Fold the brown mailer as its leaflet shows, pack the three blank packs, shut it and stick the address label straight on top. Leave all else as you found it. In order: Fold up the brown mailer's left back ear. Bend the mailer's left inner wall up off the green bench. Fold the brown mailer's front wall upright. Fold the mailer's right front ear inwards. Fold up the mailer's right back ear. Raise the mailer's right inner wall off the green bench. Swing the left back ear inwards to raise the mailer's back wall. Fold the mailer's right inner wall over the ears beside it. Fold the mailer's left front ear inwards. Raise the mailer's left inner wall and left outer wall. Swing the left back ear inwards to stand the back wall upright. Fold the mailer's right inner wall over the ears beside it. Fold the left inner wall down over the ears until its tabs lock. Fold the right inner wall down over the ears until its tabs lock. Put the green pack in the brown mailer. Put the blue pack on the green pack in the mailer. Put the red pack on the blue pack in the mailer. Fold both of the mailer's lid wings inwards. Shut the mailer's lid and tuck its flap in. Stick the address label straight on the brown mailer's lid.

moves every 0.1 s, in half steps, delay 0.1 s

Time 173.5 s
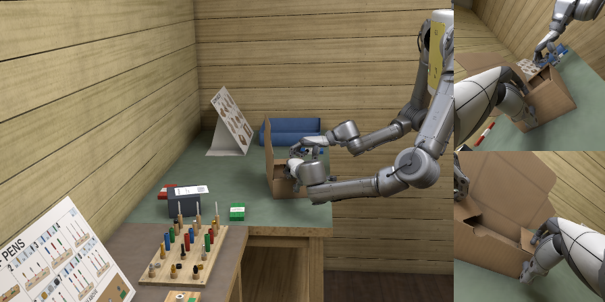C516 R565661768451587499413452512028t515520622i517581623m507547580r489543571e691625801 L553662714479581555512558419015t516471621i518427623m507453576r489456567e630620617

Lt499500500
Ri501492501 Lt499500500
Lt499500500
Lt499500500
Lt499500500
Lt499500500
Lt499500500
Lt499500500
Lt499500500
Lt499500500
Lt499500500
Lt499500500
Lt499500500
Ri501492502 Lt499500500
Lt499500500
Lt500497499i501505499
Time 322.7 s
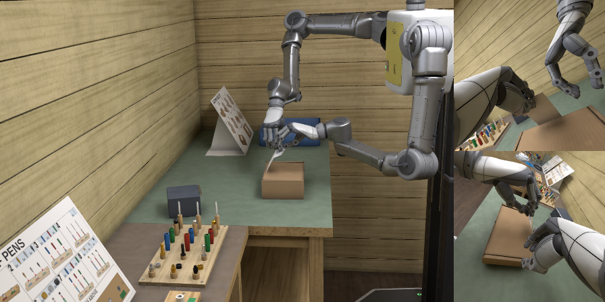C516 R545640768513599501452507412024t515531634i525570635m507571635r488571632e577529849 L544635739430571511571570501000t518454633i525444635m506442635r489451630e646633663

L522528495502502506500t498475487
L530532493502500508500t498474488
R501506476 L534536493502500510500t498474488
R501520436 L534536495502500510500t498474488i495520489
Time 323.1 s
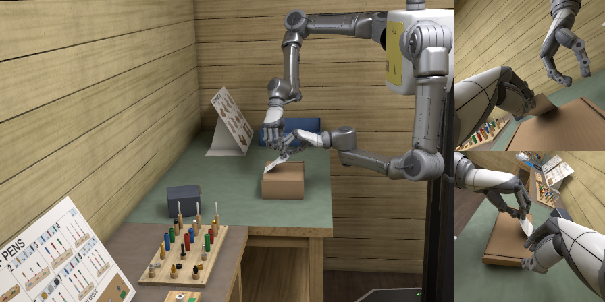C516 R545640768513599501452507412024t515531634i525570635m507571635r488571632e577529849 L549641738427567512568573502000t518454633i525445635m506442635r489451630e650633660

R500530408 L530536495500500510500t498474488
R498534406 L524534493502500512500t498474488
R501534420e472548439 L520528493502500510500t498474488
R504534442 L518520495500500506500t498474488
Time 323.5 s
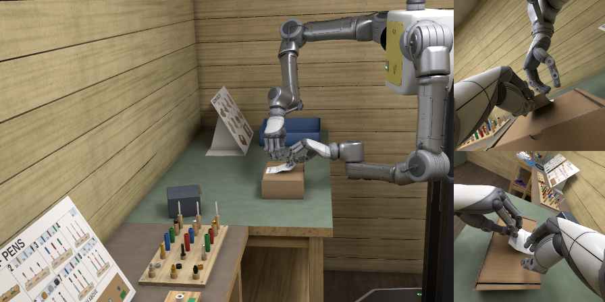C516 R545647750513599501452508412024t515531634i525570635m507571635r488571632e571538838 L554649738422561513561579503000t518455633i525445635m506442635r489451630e653632657

R505530466 L514510499500500504500t498474488
R506524488 Lt498475488
R504518498 Lt497475488
R502518500 Lt497475488r500502499
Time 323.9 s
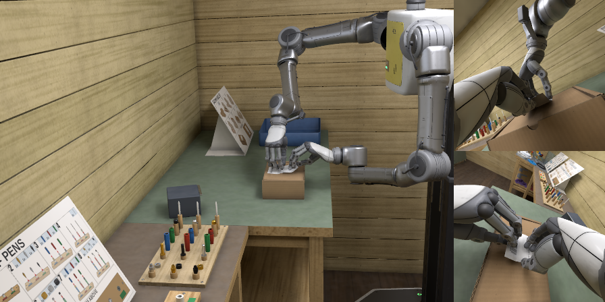C516 R545653744513599501452507412023t515531634i525569635m507571635r488571632e568545831 L556651737420559513559580503000t518454633i525445635m506442635r489450630e653632655

R502522500 Lt497475488r500503498
R502526502i500503501 Lt497474488m500508496r500505498
R502526506t500501500i500505502 Lt497474488
Ri500507503m500502502r500502500 Lt497474488
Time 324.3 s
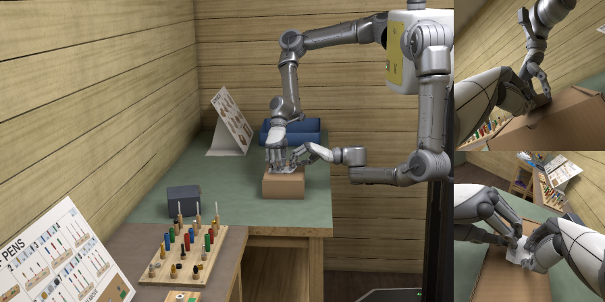C516 R545654743512599500452506412022t515529634i525565633m507568634r488569631e569548831 L556651738420559513560580502000t518455633i525445635m507443635r488448631e653632656

Ri500508503m500503502 Lt497474488m499507496
Rt500503499i500510503 Lt497474488i495519490
Rm500504503r501502501 Lt497474488
Ri500512504 Lt498487495i497510496m499504498r500503499
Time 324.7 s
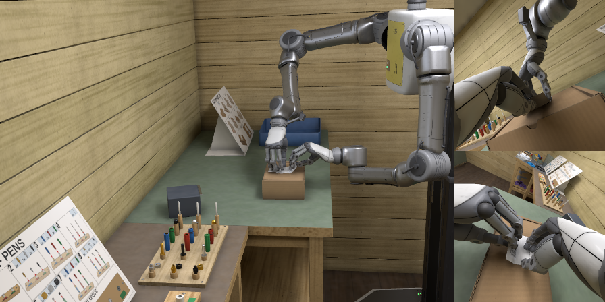C516 R545654743512599499453505412022t515529634i525565634m507568634r488570631e569549832 L556651738420559513560580502000t518455633i525445635m507442635r488448631e653632656

R502526506t501504500i500513504m499504503 Lt500499500i499500500m501500500r500501500
R502526506i500514504m499505504 Lt500501500m500499500r500499500
Li500499500m500499500
Ri501516503 Lt500501499r500499499
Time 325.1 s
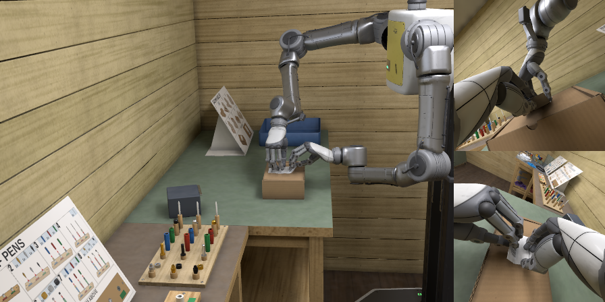C516 R545654743512599499453505412021t515530635i524565635m506569634r489571631e569549832 L556651738420559513560580503000t517457634i525444635m507441635r488446632e652632656

Rt501504499i501517503m500506504 Li500499500m500499500
Ri501518503r499502501 Lt499505500i501494500m500495500r500495500
Ri501518503m500507504 Lt499507501i500493500m500494500r500491500
Rt501505499i501516502 Lt499507500i500494500r501491500
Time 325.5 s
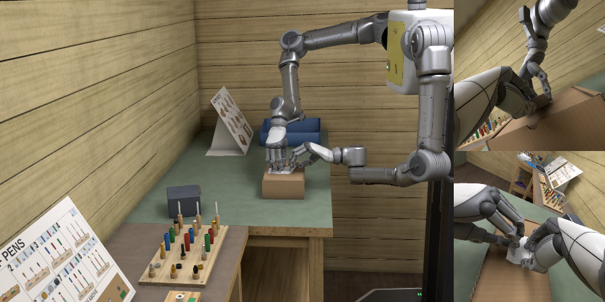C516 R545654743511599499453505412023t515530635i524569635m507569634r489571631e569549832 L556651738420559513560580503006t517461634i525440635m507438635r488443631e652632656

Ri502516502 Lt499505500r501494500
Rr500501500 Lm499500500
Rm499507505
hold
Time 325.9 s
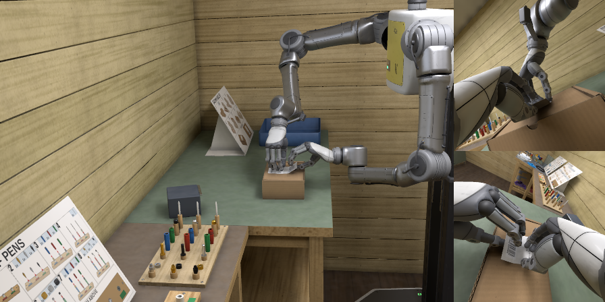C516 R545654743511599499453505412024t515531634i524571635m507569634r489572632e569549832 L556651738420559513560580503016t516467634i525436635m507435635r489435631e653632656

Ri502513503m499508505 L502498498t500499500
Rr500499500 L506498498t500498500
L508498496
Ri503512502m499509505 L510498496t501497500
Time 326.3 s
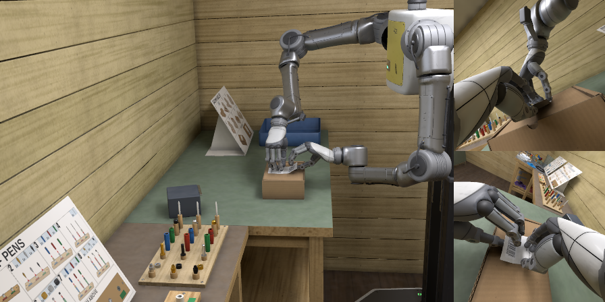C516 R545654743511599499453504412024t515530634i524572636m506569635r489572632e569549832 L557651737420559513560580503016t515468635i525435635m506435635r489435631e653632656

Ri503511502 L514496495t501496499
Rt501505499 L516496495
Ri502511501m500510504 L518496495t501496499
Rt501506498 L524494495t501496499
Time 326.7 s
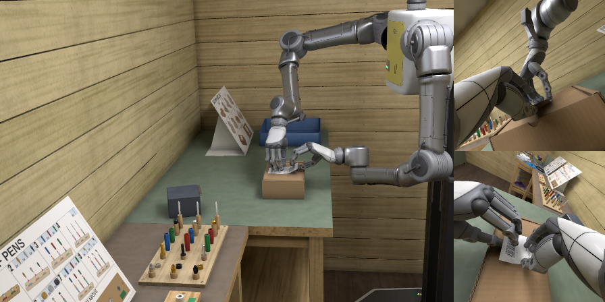C516 R545654743511599499453504412024t515530634i525571636m506569635r489571631e569549833 L558651737420559513559580503015t516466635i525435635m506435635r489435631e654632655

Rm499511505 L526494495t501496499
Ri502509501 L530494495
Ri501506501m499511505 L532494497t501496498
Rt500503499i499503500m500506503r500499500 L534492497e516498487
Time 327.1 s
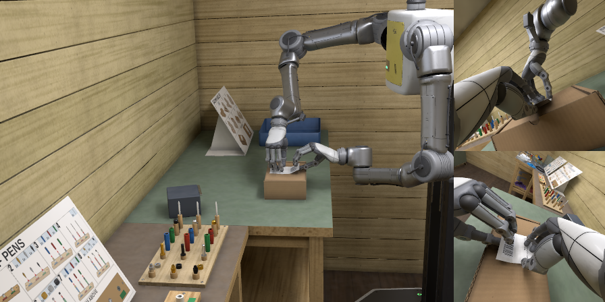C516 R545654743512599499453505412026t515531634i527576636m506569635r489571631e569549833 L561651736420559512559580503013t516465635i525435635m506435635r489435631e656631654

Rt500505499i498495499m500502501r500496500 L534490497
Rt501509498i498491498m500500501 L530490497
Rt501514497i497489498m500500501r500500501 L518494497t500499500
Rt501515496r500499500 Lt500502501
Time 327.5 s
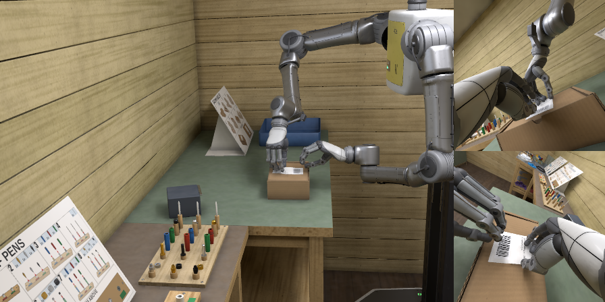C516 R546654743511599499453505412025t515530634i527576635m506565633r489567631e569549832 L567650735420559513559580503010t517462633i525435635m506435635r489435631e660631652

Rt501515496
Rt501514497
Rt501513497i498491498r500500501
Rt501512497m500502501
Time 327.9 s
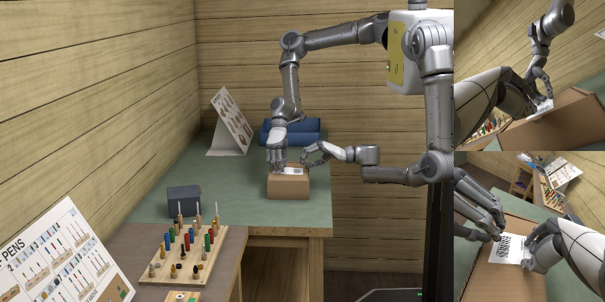C516 R546654742511599499453505412025t515529634i527575635m506565633r489566630e569549832 L567650735420559513560580503012t516463634i525435635m506435635r489435631e660631652

Rt501511498i498492499r500501501 L498502504
Rt501510498 L496502504
Rt501510498i498493499
Rt501510498m500503502
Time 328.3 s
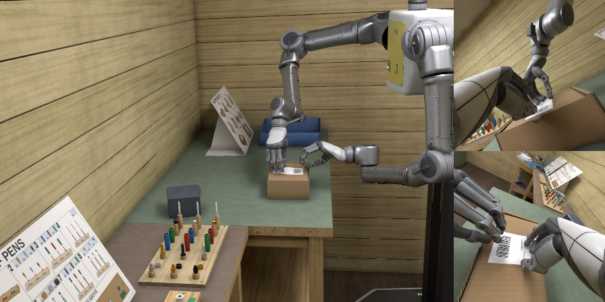C516 R546654742511599499453505412025t515529635i527575635m506565633r489566630e569550832 L567650736420559513560580503012t516463634i525435635m506435635r489435631e659631652

Rt501509498
R498522512t501508498i498494499 L502498500
R498510512t501508498 L519482485
R502496512t501508498 L537464467
R530484501504500498500t501508498 L530456439
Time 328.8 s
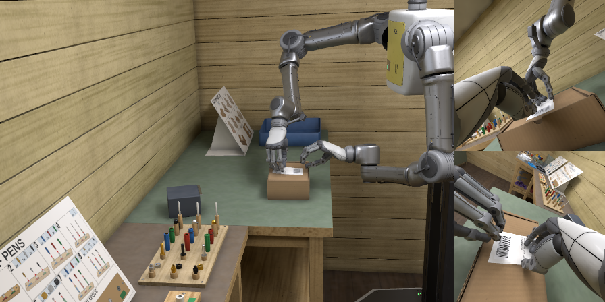C516 R545654743512599500453505412025t515530634i527576635m506565633r489567631e569549832 L568649735420559513560580503012t516463634i525435635m506435635r489435631e661631651

R562476490502498500500t501508498 L511452416
R563486485t500507499 L500452402
R544504490t500507499r500499500 L498454404
R520512495t500507499 L498472438
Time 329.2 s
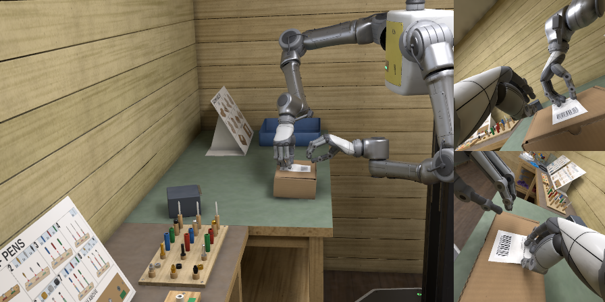C516 R554652742512599502453507412025t515531634i526577636m506566634r489567631e570549835 L571639718421559513560580503012t516463634i525435635m506435635r489435631e667625635

R506514500t500506499 L497490478
R502514504t500505499i498493499
R502514504t500504499i498494499m500503501
Rt500503499i499495499m500504501
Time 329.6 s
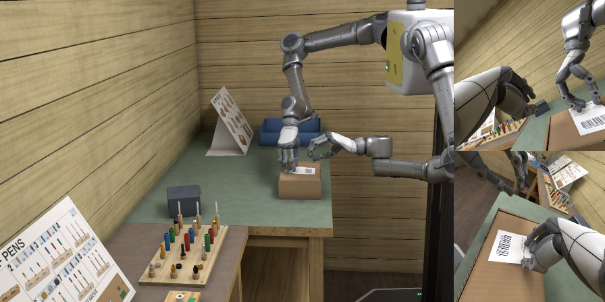C516 R557654741512599501454507412024t515530635i526576636m506565633r489565631e571552835 L571635710420559513560580503012t516463634i525435635m506435635r489435631e668621628

R500510504500500500500t500502499r500501501
R500502504m500504502
R504490504t500506499i498495499m500503502
R522482501t501508498i498493499m500502501r500501500
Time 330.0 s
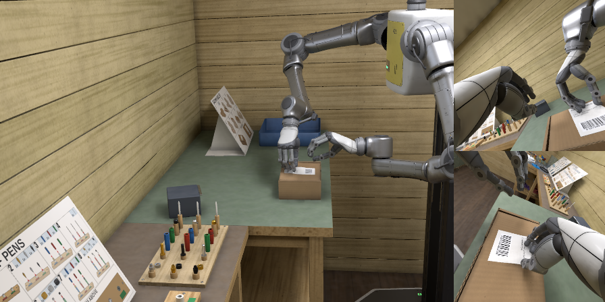C516 R557654741512599501454506411025t515530634i526576636m506566633r489565631e571552835 L571635710420559513560580503012t516463634i525435635m506435635r489435631e668621628

R542478496t501509498m500501501e500490504
R546490494t501508498e502504502
R536504495t500507498e506520504
R520514497t500506499m500502501e506524502
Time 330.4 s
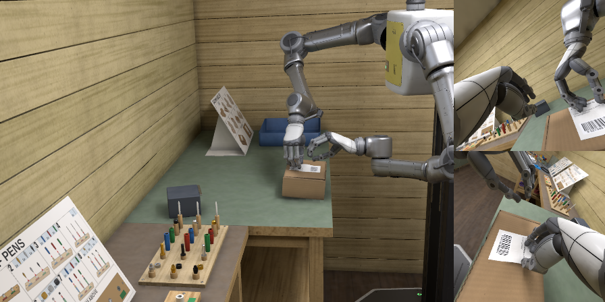C516 R563651741512599501454507412025t515531634i525577636m506566634r489565631e571551836 L571635710420559513560580503012t516463634i525435635m506435635r489435631e668621628

R508516500t500505499i499493498e504520498
R502514500t500505499e504516500
R502514502t500505499i499494499r500501501e504516500
Re502510498
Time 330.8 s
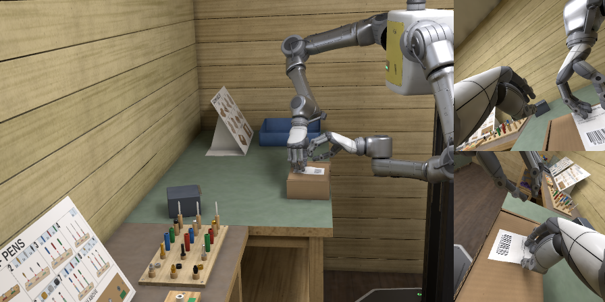C516 R565654740512599501454507412025t515530634i525576636m506565633r489565630e572555836 L571635710420559513560580503012t516463634i525435635m506435635r489435631e668621628

Rt501508498i499494499
Rt501507499
hold
hold
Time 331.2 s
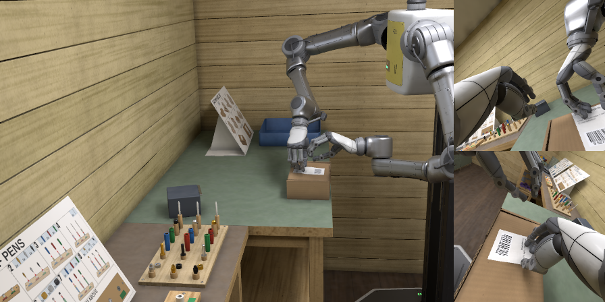C516 R565654740512599500454506412025t515530634i525575636m506565633r489564630e573556837 L571635710420559513560580503012t516463634i525435635m506435635r489435631e668621628

Rt501506498
Rt500505499i499495500
L504498500
Ri499495499
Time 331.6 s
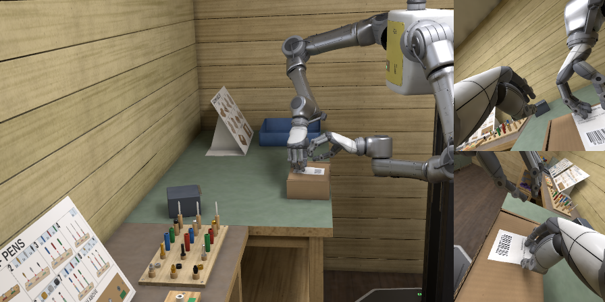C516 R565654740512599500454506412025t515529634i525575636m506565633r489564630e573556837 L571635710420559513560580503012t516463634i525435635m506435635r489435631e668621628

hold
Rt500504499i499496499
Rm501504502
Lt500502500i500498500m500498500r500498500
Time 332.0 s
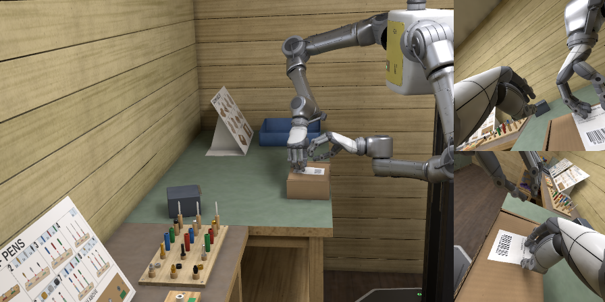C516 R565654740512599500454506412025t515529635i525575636m506565633r489564630e573556837 L571635710420559513560580503012t516463634i525435635m506435635r489435631e668621628

R502502504t500501499i499498499m500506502r500505501 Lt499505500i500495500m500495500r500495500
R502488504t499496500i499502500m500511503r500506501 Lt499508500i500491500m500492500r500492500
R502462510t499491500i499505500m500514502r500511501 L502498500t498510500i500490500m500490500r500490500
R505432518m500512502 Lt499508500i500492500m500492500r500492500
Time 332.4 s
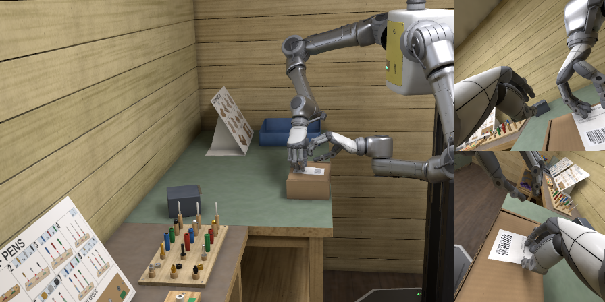C516 R565654741512599501454507412027t515529634i525577636m506568633r489566630e572554837 L571635710420559513560580503022t515468634i525430635m506430635r489430631e668621628

R507420522500500500500i500501499m500512502r500512500
R507422524m500504500r500507500
R505424524t500499500m500501500
R503428522
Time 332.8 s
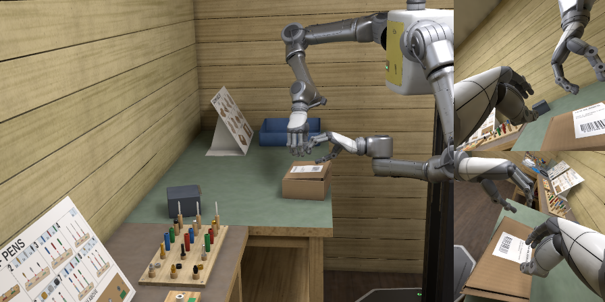C516 R566638745512599501454507412044t514521634i525581635m506582636r489581631e573540842 L571635710420559513560580503037t514476634i525422635m506422635r489422631e669621628

R503452514m500499500
R502482506
hold
hold
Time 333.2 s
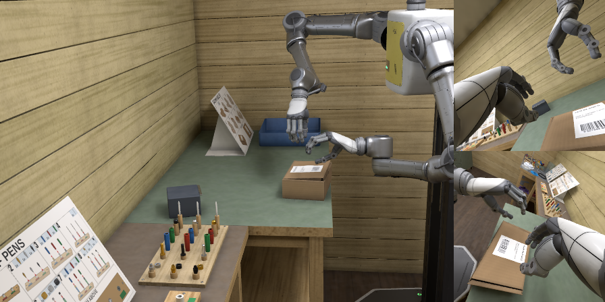C516 R566628748512599501454507412044t514521634i525581635m506581635r489581631e575530845 L571635710420559513560580503037t514476634i525422635m506422635r489422631e669621628

hold
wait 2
R502498502
hold
hold
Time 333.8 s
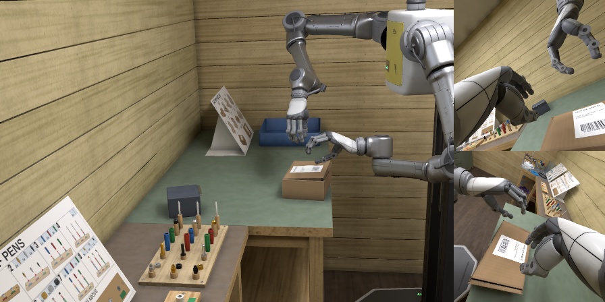C516 R566628748513599501454507412044t514521634i525581635m506581635r489581631e575530845 L571635710420559513560580503037t514476634i525422635m506422635r489422631e669621628

hold
R521530485500510500500e494550492
R539564472500518500500e496600490 Le490500496
R545578466500522500500e501624486
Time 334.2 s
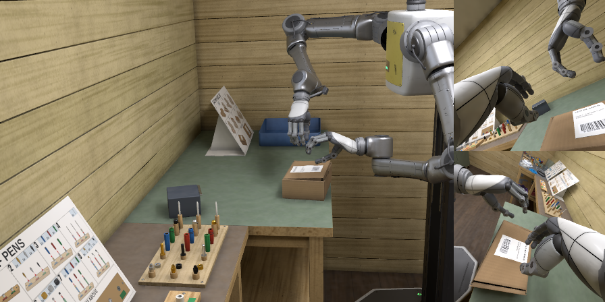C516 R569633746513599501450507414044t514521634i525581635m506581635r489581631e574533844 L571635710420559513560580503037t514476634i525422635m506422635r489422631e669621628

R539574470500522502500e507614484
R527564481e512590488
R516550491e512560494
R506538498e510538498
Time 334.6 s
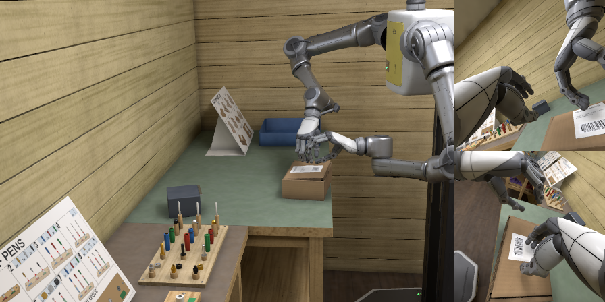C516 R575648741513599500440507420044t514521634i525581635m506581635r489581631e575556841 L571635710420559513560580503037t514476634i525422635m506422635r489422631e668621628

R502526500e508526500
R502520500e506518500
R502520502500502500500e504516498
R502516502
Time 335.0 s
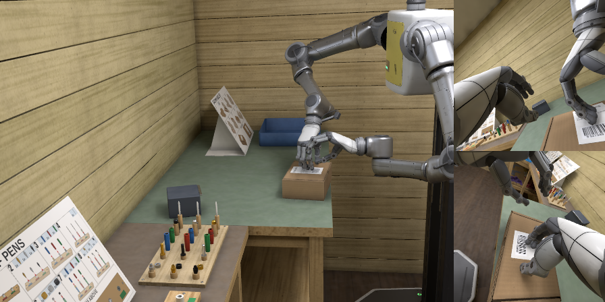C516 R576653741512599500440507420044t514521634i525581635m506581635r489581631e577563841 L571635710420559513560580503037t514476634i525422635m506422635r489422631e668621628

R502514502
R504514502
R502514504m500502502
R496512506m500503503
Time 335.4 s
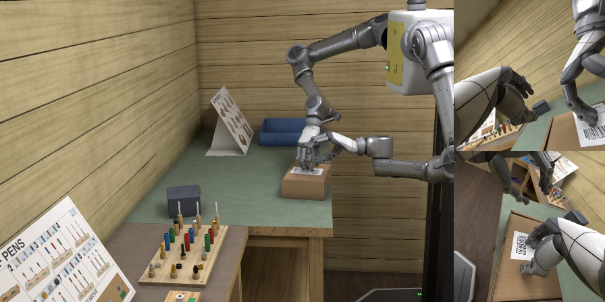C516 R575654740511599499440506421043t514521634i525581635m507579633r489580631e578564841 L571635710420559513560580503037t514476634i525422635m506422635r489422631e668621628

R488512506m500504503r500502501
R474512509r499503501
R464512513m499507504
R459512514m499509504r499505501
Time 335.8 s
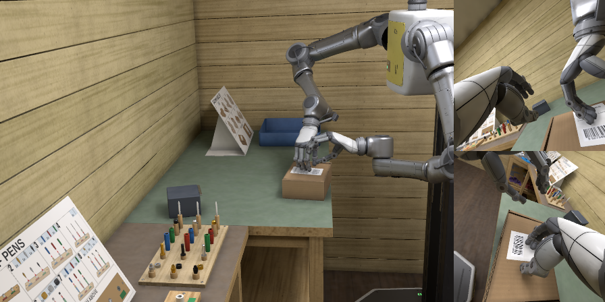C516 R572654741511599499440506420042t514521634i525581635m507576633r489579631e577564841 L571635710420559513560580503037t514476634i525422635m506422635r489422631e667621628

R455514514i499500501
R458514512m499511505r499505501
R464514511m499513505r499505501e490484490
R472514511m499514505
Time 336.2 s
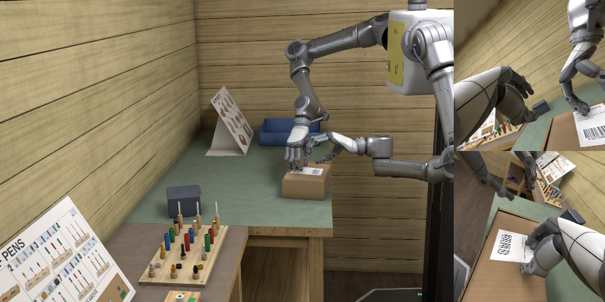C516 R564654742511599498440505420040t514521634i525579635m507575634r488582631e576560840 L571635710420559513560580503037t514476634i525422635m506422635r489422631e667621628

R482516511i500503500m498515505r499503501
R490516508m498517505r500502501
Rm498518505r501499500
Ri500503500m498519505r501498500
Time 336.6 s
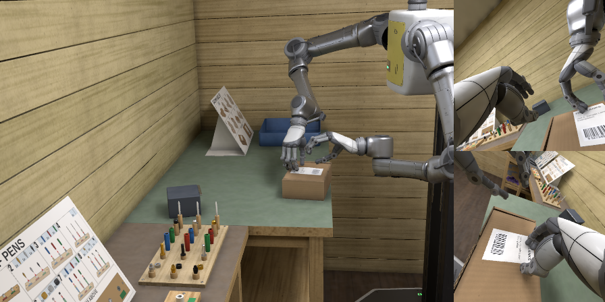C516 R561654742511599498440505420041t514521634i525580635m506576634r488585632e575558840 L571635710420559513560580503037t514476634i525422635m506422635r489422631e667621628

Rm499520505r500497499
R496514506m499520505
R498506506m499521505
R498494506i500499500m499522505
R498482504i500498500
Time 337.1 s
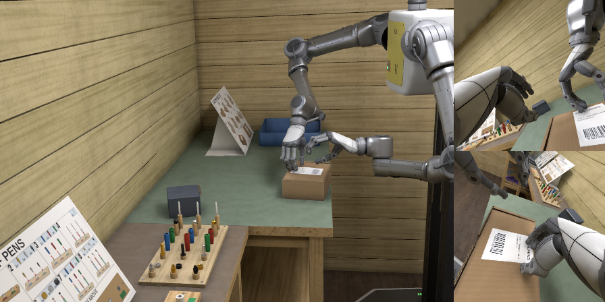C516 R561653743511599499440506420044t514521634i525583635m506579635r488582631e575558840 L571635710420559513560580503037t514476634i525422635m506422635r489422631e667621628

R508472502
R537476513m501496499
R567488527m501486498
R580496537m501485497e532516543
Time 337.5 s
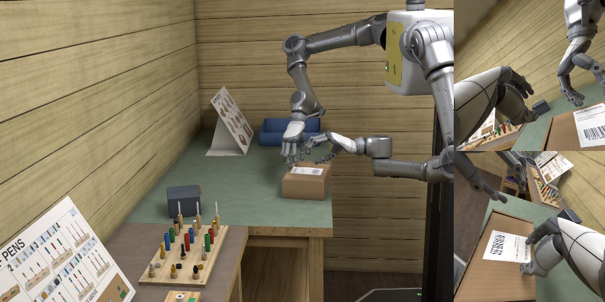C516 R563649745512599499439507421052t514521634i525581635m506597639r488582631e575554842 L571635710420559513560580503037t514476634i525422635m506422635r489422631e668621628

R582498537e532514541
R579500535m500496499e534516541
R573502531e536520539
R545512520e525520523
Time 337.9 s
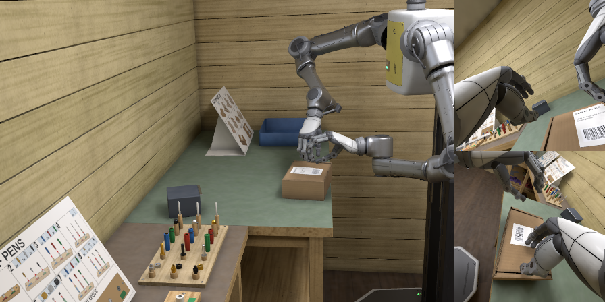C516 R580649752512599499439507421045t514520634i525581635m506582636r488582631e583558852 L571635710420559513560580503037t514476634i525422635m506422635r489422631e668621628

R518522507e510518506
R504524500
R500522498
R502516498
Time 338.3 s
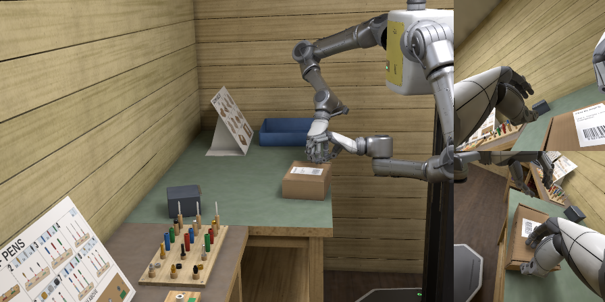C516 R586652755512599499439507421045t514521634i525581635m506581636r488582631e587562855 L571635710420559513560580503037t514476634i525422635m506422635r489422631e668621628

R502512500
R496510502
R486508505
R474506507
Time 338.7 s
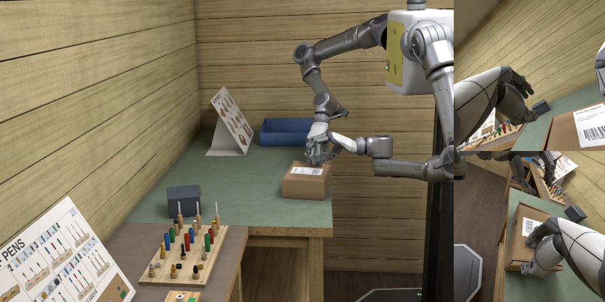C516 R586654755512599499440506421044t514521634i525581635m507579634r488582631e587564854 L571635710420559513560580503037t514476634i525422635m506422635r489422631e668621628

R464506509m500504502
R458506512m500506502
R456506512m499507503r500501501
R458506510m499508503e486480491
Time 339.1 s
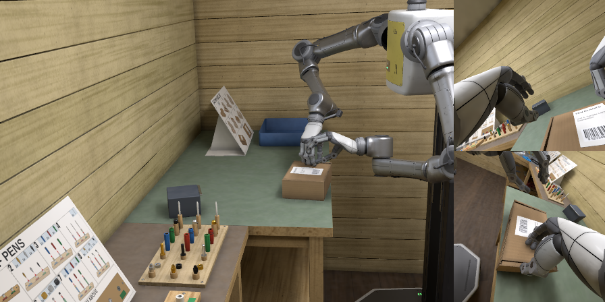C516 R579654756512599499440506420042t514521634i525581635m507576634r488580631e586561854 L571635710420559513560580503037t514476634i525422635m506422635r489422631e667621628

R462508509m499509503r500502501e486482491
R470508507m499510503r500503501
R480508507m499511504r500504501
Rm499512504
